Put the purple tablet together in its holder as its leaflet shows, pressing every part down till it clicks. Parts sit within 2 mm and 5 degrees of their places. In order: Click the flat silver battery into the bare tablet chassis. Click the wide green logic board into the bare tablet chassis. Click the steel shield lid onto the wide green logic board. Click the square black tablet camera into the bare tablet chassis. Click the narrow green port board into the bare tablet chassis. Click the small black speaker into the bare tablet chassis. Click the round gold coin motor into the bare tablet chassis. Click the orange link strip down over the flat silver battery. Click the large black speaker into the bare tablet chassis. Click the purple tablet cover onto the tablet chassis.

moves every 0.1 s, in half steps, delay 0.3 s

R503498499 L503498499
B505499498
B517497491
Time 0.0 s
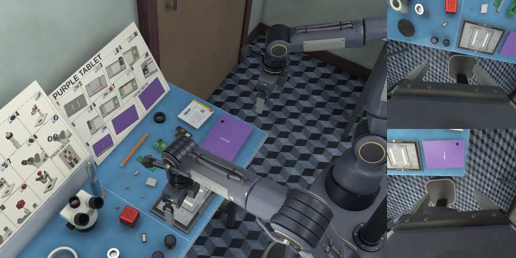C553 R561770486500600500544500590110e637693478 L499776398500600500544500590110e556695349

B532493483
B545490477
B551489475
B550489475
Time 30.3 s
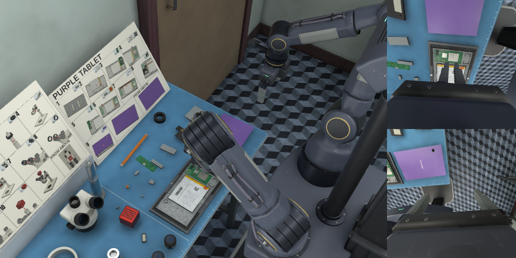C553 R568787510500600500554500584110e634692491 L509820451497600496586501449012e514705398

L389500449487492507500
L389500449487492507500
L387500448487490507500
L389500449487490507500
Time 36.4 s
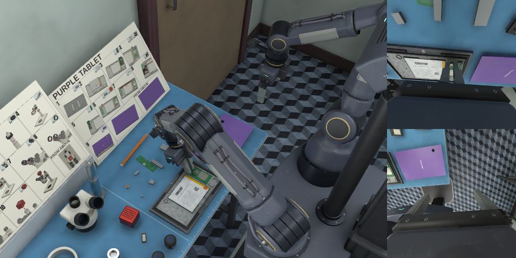C553 R568787510500600500554500584110e634692490 L504831458529594482554500584008e508719418

L501506498
hold
L501502498
L501500498500500500505
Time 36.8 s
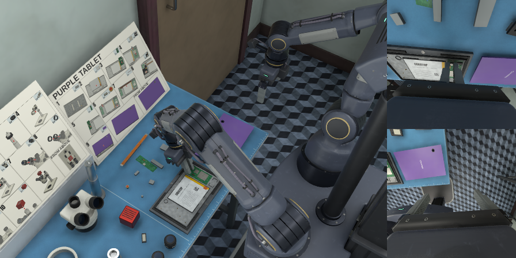C553 R568787510500600500554500584110e634692490 L504832458529594482554500584008e508720419

L501500498
hold
hold
hold
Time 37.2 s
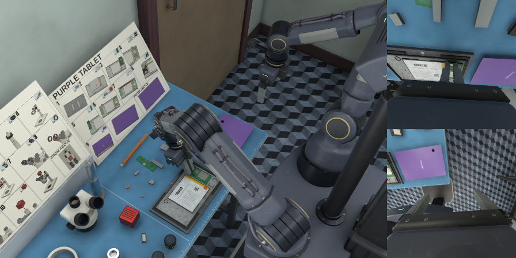C553 R568787510500600500554500584110e634692490 L504832457529594481554500584012e508720419

hold
L501496498
hold
L501496498504500505500
L500496500508500511500
L498496499511500518500
L498498499516500525500
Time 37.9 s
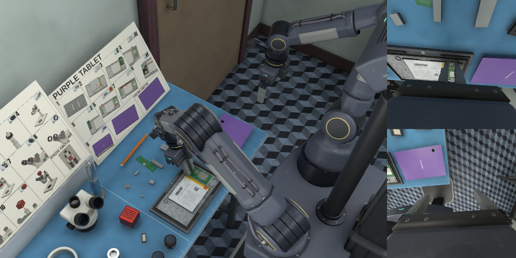C553 R568787510500600500554500584110e634692490 L504832458529594482554500584013e508719418

L498500499518500529500
L497498501517500528500
L497498501513500521500
L500498500510500515500
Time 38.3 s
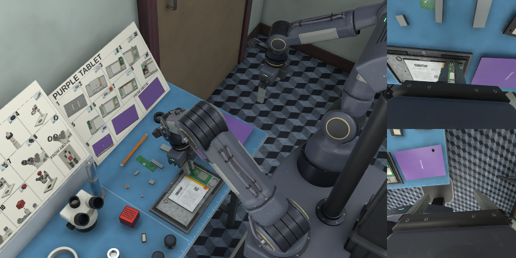C553 R568787510500600500554500584110e634692490 L504832458514599491554500584013e514712416

L501498498
hold
hold
L501498498500500500487
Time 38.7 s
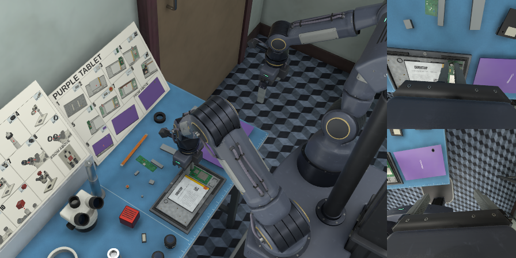C553 R568787510500600500554500584110e634692491 L503832458501600500554500584013e518709416

hold
hold
hold
L501502498
L501504498
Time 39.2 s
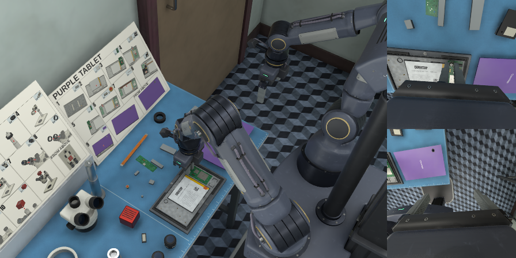C553 R568787510500600500554500584110e634692491 L503832458500600500554500584000e519709416

L499506497
L501506498
L501506498
L501506498
